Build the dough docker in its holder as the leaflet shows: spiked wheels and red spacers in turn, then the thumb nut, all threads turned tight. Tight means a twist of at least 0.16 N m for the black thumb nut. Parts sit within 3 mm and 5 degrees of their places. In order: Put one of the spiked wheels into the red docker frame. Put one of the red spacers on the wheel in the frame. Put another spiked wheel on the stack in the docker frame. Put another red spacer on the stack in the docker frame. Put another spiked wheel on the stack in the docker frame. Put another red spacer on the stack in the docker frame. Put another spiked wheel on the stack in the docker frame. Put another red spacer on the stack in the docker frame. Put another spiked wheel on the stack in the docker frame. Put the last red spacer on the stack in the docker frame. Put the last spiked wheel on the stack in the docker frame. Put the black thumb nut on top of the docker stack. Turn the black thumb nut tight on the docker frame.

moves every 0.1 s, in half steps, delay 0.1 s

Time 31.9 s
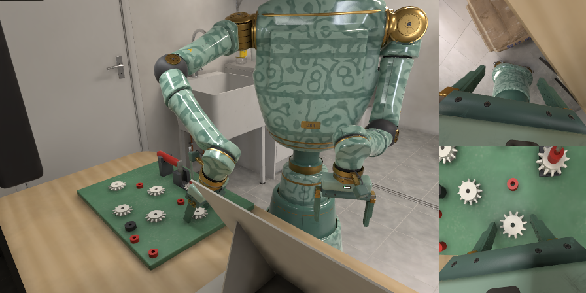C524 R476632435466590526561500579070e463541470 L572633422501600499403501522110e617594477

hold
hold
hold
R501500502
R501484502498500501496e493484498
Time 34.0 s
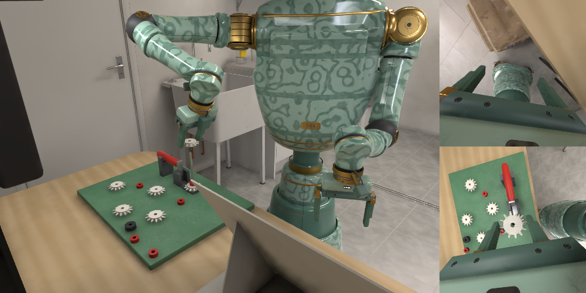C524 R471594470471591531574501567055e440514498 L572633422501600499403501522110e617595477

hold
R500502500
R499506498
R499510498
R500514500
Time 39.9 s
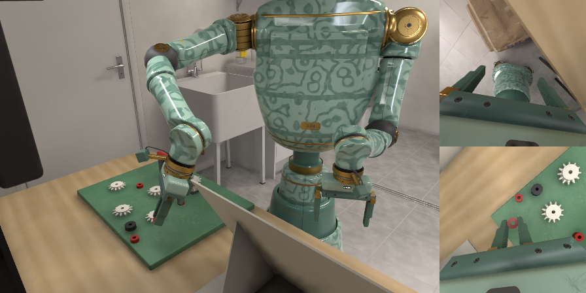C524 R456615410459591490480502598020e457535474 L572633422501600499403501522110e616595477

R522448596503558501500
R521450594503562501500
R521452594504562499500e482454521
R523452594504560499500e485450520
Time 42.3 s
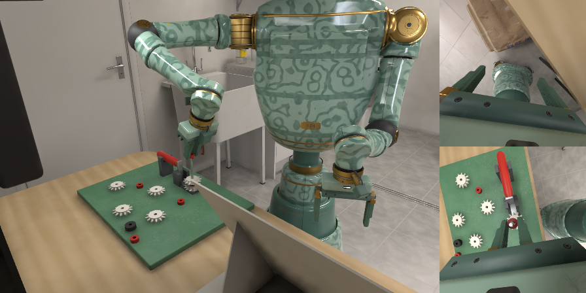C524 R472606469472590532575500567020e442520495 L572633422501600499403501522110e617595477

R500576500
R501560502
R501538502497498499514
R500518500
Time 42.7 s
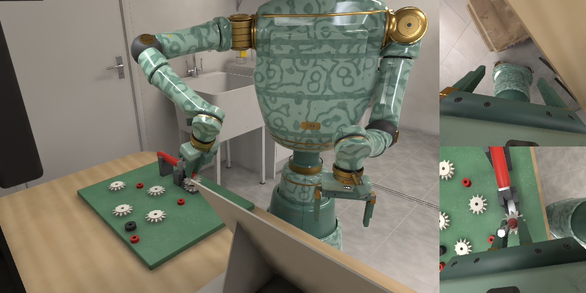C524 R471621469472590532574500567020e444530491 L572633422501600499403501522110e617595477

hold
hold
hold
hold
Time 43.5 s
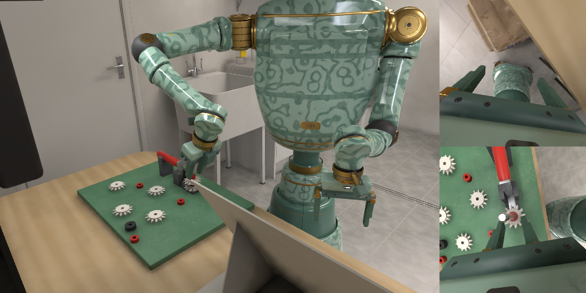C524 R474617465472591531573500568034e445528489 L572633422501600499403501522110e617595477

R475472418500466500500
R450496420500460500528
R433514425500458500500
R426524430500458500508
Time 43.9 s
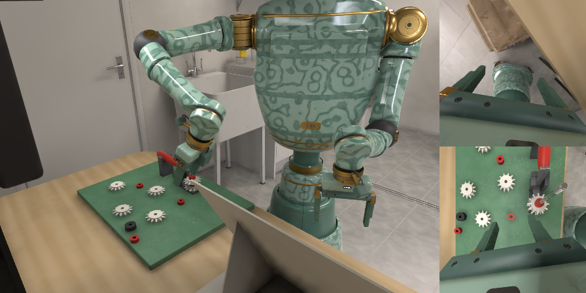C524 R467613448465591523554500584062e448526484 L572633422501600499403501522110e617595477

R426536436501460502500
R430542443499466503500
R445542461498478501500
R464538480
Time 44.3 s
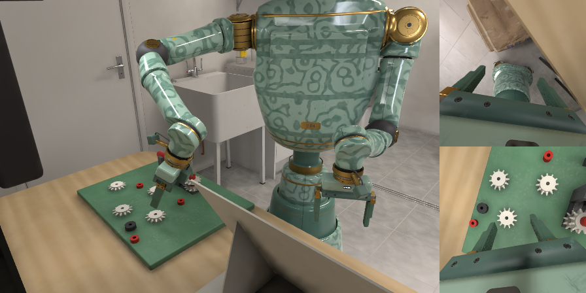C524 R451620435459590514530499595070e449532483 L572633422501600499403501522110e617595477

R482524491
hold
hold
hold
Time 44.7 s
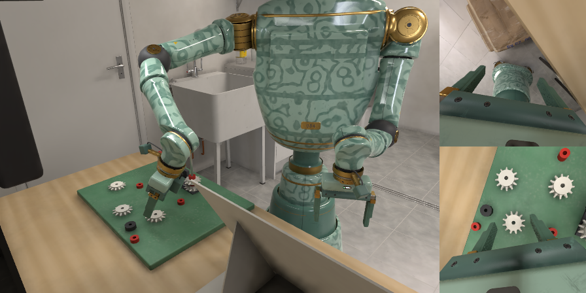C524 R448624433459591512528499596070e450536483 L572633422501600499403501522110e617595477

R499500503
hold
R499500503
hold
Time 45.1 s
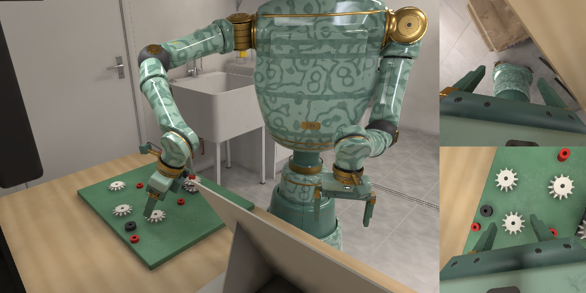C524 R448624433459590512528500596070e450536483 L572633422501600499403501522110e617595477

hold
hold
R500516500500498500500
R501534497498496501500
R501538497
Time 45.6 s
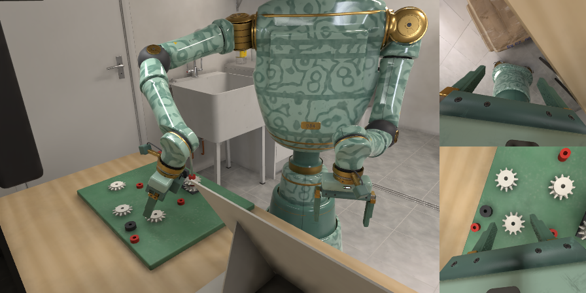C524 R447626433459590512528500596070e450536483 L572633422501600499403501522110e617595477

R500528500
R500514500
hold
R500502500499500498500
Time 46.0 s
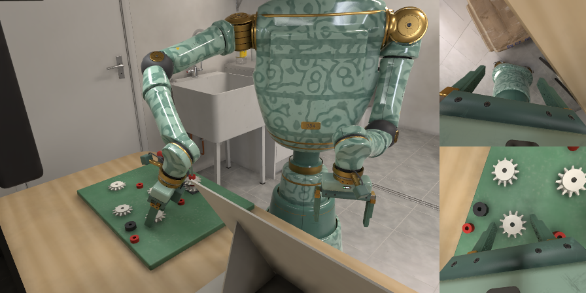C524 R447632433459590511526500596070e452540482 L572633422501600499403501522110e617595477

R500502500499500498482
hold
hold
hold
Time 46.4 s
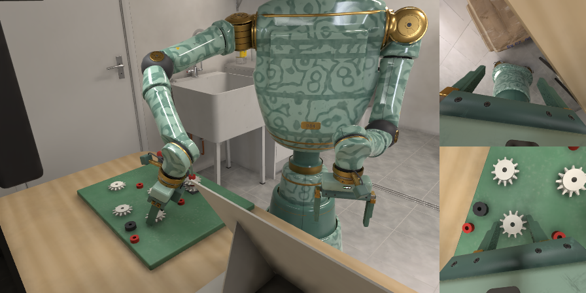C524 R448632433459591511526500596055e452540482 L572633422501600499403501522110e617595477

R501498502
R501482504500500500496
R504458507
R513432519500508500500e479454513
R520414534500518500500
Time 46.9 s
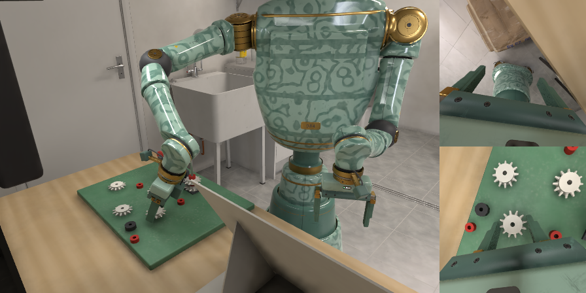C524 R448628433459591511526500597055e450538483 L572633422501600499403501522110e617595477

R526408546501528502500
R530410553503534501500
R534416558502538499500
R537422561502538499500
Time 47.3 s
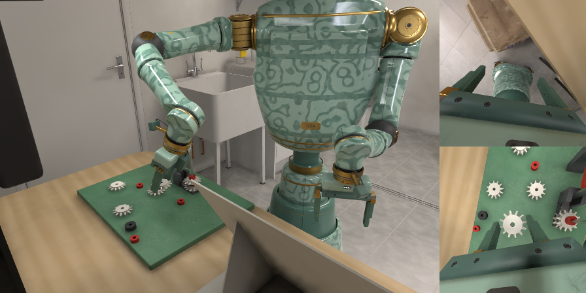C524 R454610442461591517543502590055e445526489 L572633422501600499403501522110e617595477

R542430568502538499500
R546438575503538501500
R550460580504532501500
R549482578504526499500
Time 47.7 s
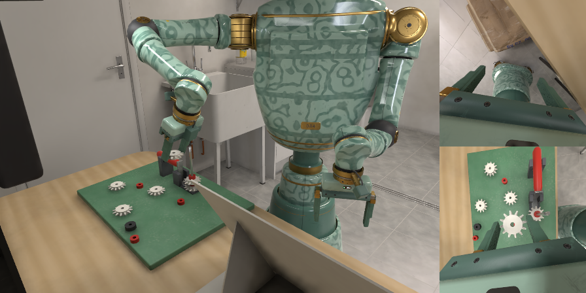C524 R463595456468591526565502576055e441517495 L572633422501600499403501522110e617595477

R540498563
R527506542502506499500
R513506521
hold
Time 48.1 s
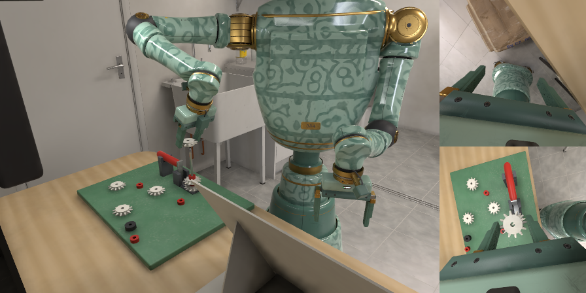C524 R471593469471591531574501568055e440515499 L572633422501600499403501522110e617595477

hold
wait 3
R502498499
hold
hold
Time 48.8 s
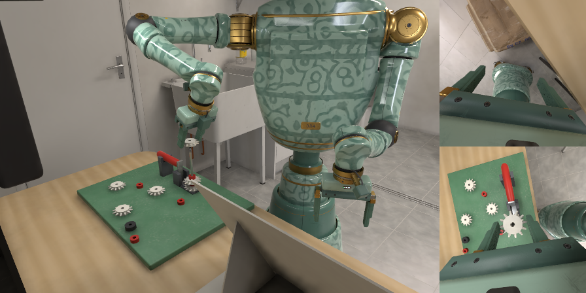C524 R471594470471591531574500567055e440515499 L572633422501600499403501522110e617595477

hold
R500502500
R497506499
R497510499
R500516500
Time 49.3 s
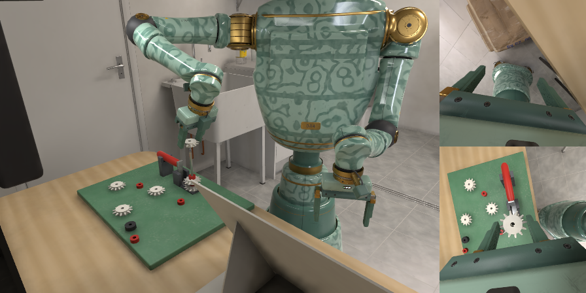C524 R471594469471591531574500567055e440516498 L572633422501600499403501522110e617595477

R501524502
R500534500
R500552500
R500568500
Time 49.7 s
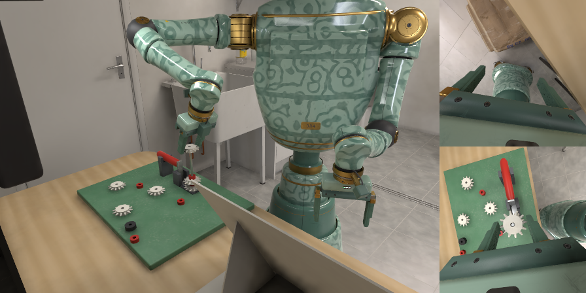C524 R471599469471590532574500567055e441519497 L572633422501600499403501522110e617595477

R500574500
R502570499
R503552501
R501534502497500499510
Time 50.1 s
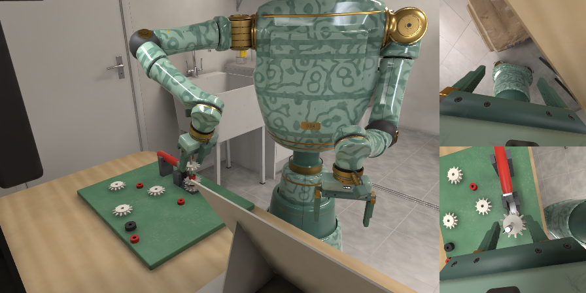C524 R471615469471590532574500567055e443527493 L572633422501600499403501522110e617595477

R500516500497500499509
hold
hold
hold
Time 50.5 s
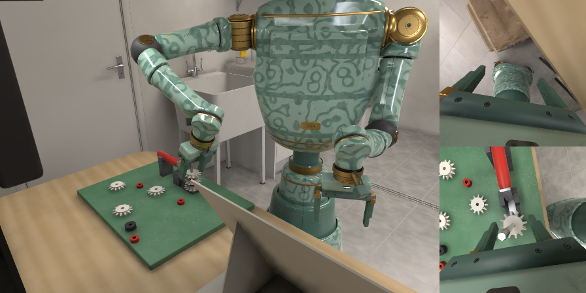C524 R471619469471591531574500567064e443529493 L572633422501600499403501522110e617595477

hold
R506480494
R511458484500500500497
R508440468
R501438453503500501487
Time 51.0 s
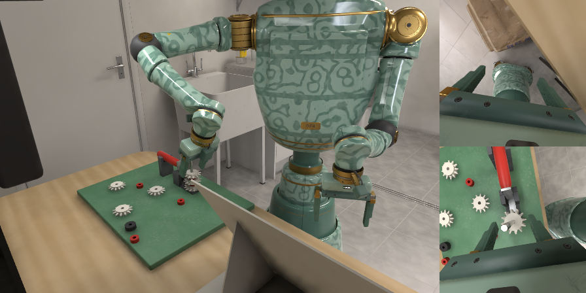C524 R472615467472591530574501567062e443527492 L572633422501600499403501522110e617595477

R484476444
R466522444500502500491
R464560455500502500500
R472576467e521540474
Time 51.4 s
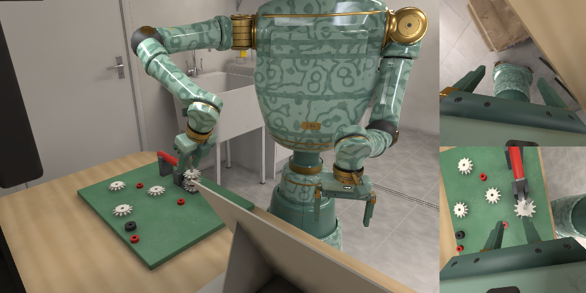C524 R469610456472591531574500567040e445525488 L572633422501600499403501522110e617595477

R482570477
R489550485
R494528494
hold
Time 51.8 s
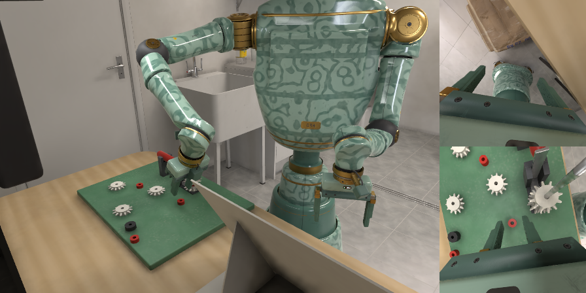C524 R464624450472590532575500566040e450533483 L572633422501600499403501522110e617594477

hold
hold
R498518501500502500500
R497534499
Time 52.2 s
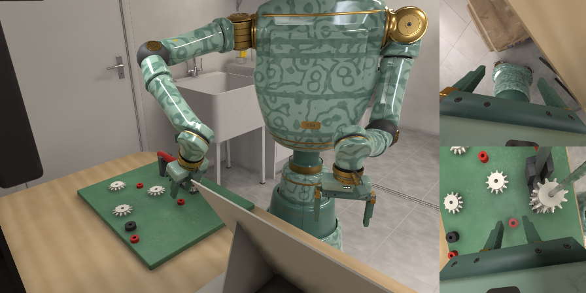C524 R464625450472591532575500567040e449533483 L572633422501600499403501522110e617594477

R498536501
R500528500
R503516501
hold
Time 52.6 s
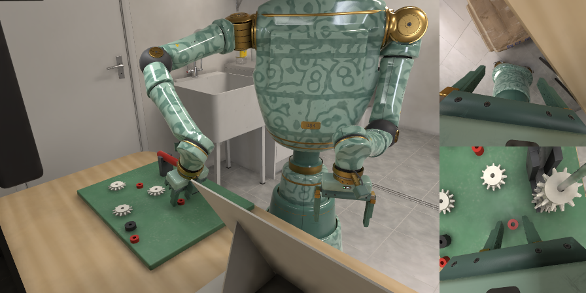C524 R463632450472590532575500566040e451537482 L572633422501600499403501522110e617594477

hold
R500502500499500498477
hold
hold
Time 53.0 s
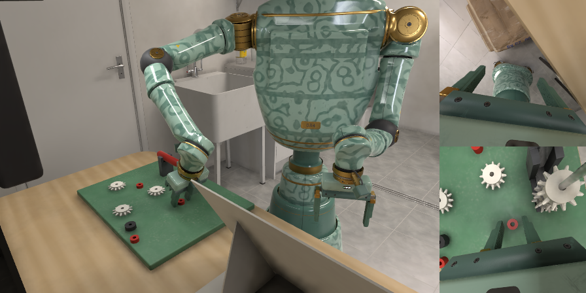C524 R463632450472591532575500566024e451538481 L572633422501600499403501522110e617594477

hold
R501500502
R501484504
R501462504
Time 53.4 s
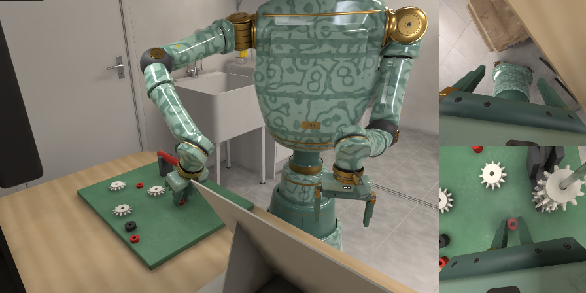C524 R464631450472591532575500566021e451537482 L572633422501600499403501522110e617594477

R503434508
R503414516
R507404521501500502500
R509400527
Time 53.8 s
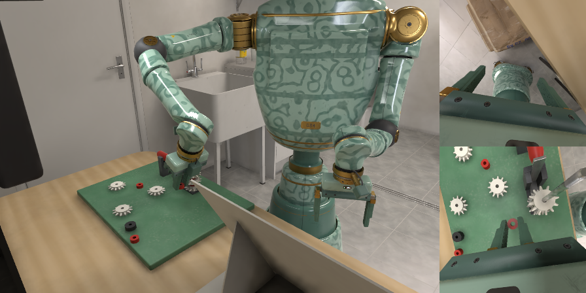C524 R464617452472591531575500566021e447530485 L572633422501600499403501522110e617594477

R511400532
R513406538
R519426551
R525452561503498501500
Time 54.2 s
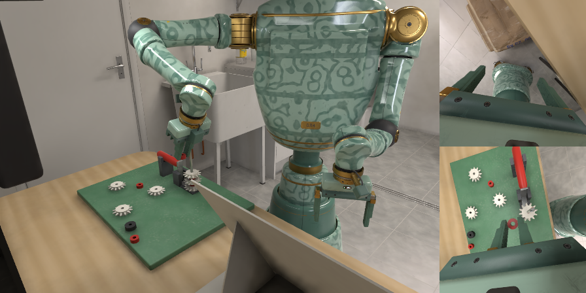C524 R467597459472591530575501566021e442519493 L572633422501600499403501522110e617594477

R522480554
R515498537502500499500
R509504520
hold
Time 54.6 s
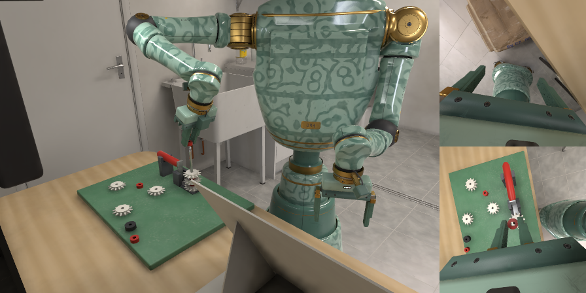C524 R471593469472591531574500567021e440516499 L572633422501600499403501522110e617594477

hold
hold
R499502498
R499506498
R499510498
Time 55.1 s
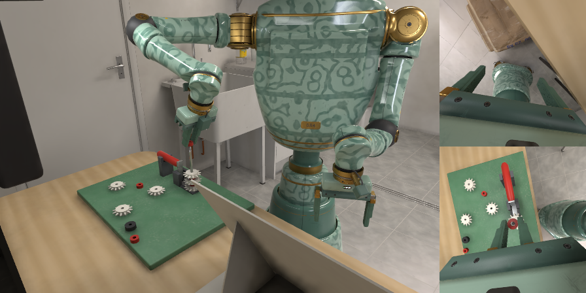C524 R471594469472591531574500567021e440516499 L572633422501600499403501522110e617594477

R500514500
R500520500
R501530502
R501546502
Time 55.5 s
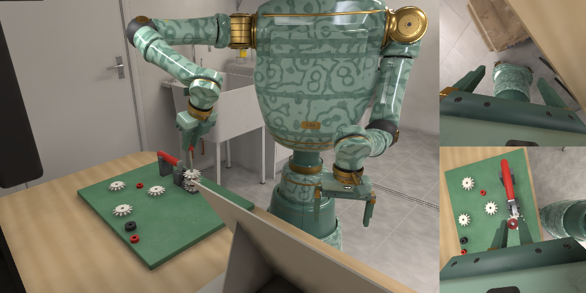C524 R471599469472591531574500567021e441518497 L572633422501600499403501522110e617594477

R500560500
R500564500
R500558500
R500544500
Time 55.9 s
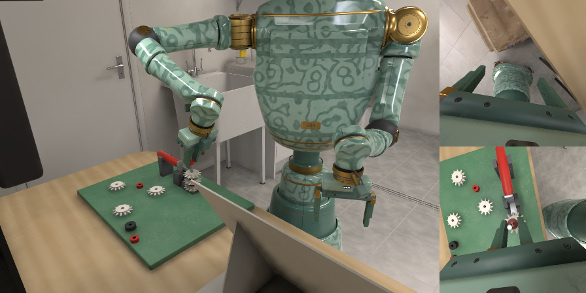C524 R471610469472590532574500567021e442524495 L572633422501600499403501522110e617594477

R501528502499500498513
R503514501
R500504500498500501500
hold
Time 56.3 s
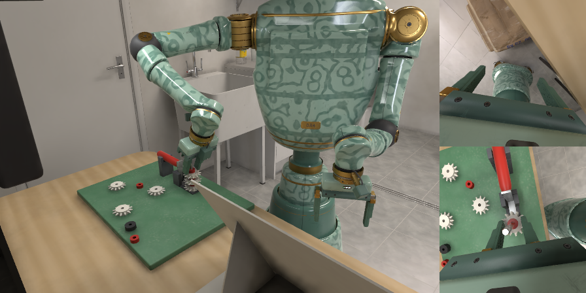C524 R471616469472591532574500567034e443528494 L572633422501600499403501522110e617594477

hold
hold
R513480487
R525458473
R532438456500496500500e521462457
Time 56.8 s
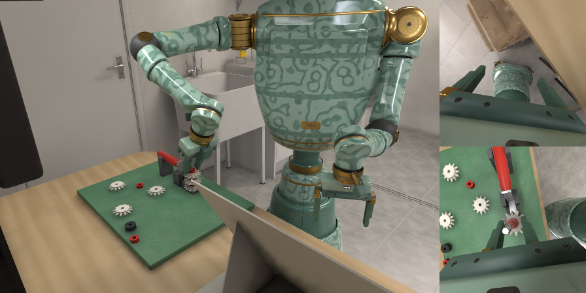C524 R472615468472591531575500567034e443527493 L572633422501600499403501522110e617594477

R528430444500492500503
R490448438502488499500
R444478441503486501510
R413510453501482502500
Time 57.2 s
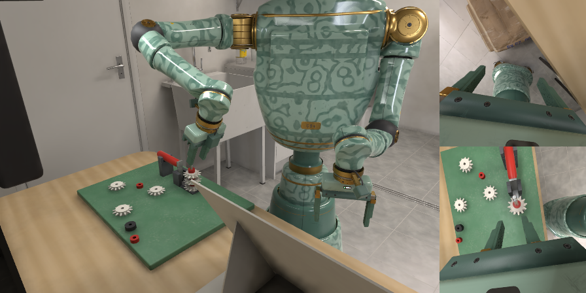C524 R475602457471591530571500571037e446519486 L572633422501600499403501522110e617594477

R400530466500480500511
R399538475500480500500
R397540475498480501509
R397542475498480501500
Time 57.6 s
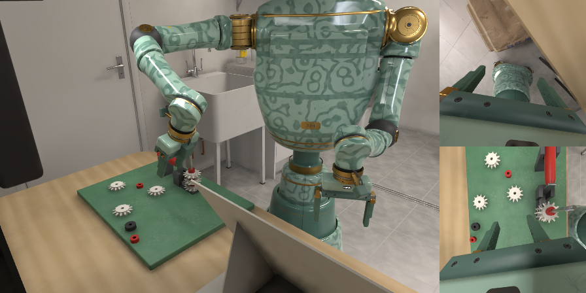C524 R453607448467591526559499581067e443525491 L572633422501600499403501522110e617594477

R398544477501480502503
R402548478499482503500
R410552482498486501500
R429550490498492501500
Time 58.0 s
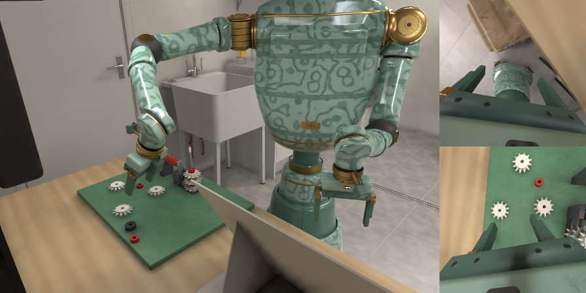C524 R434616443464591522549499587070e443530492 L572633422501600499403501522110e617594477

R454544496
R479526501
R492510503
hold
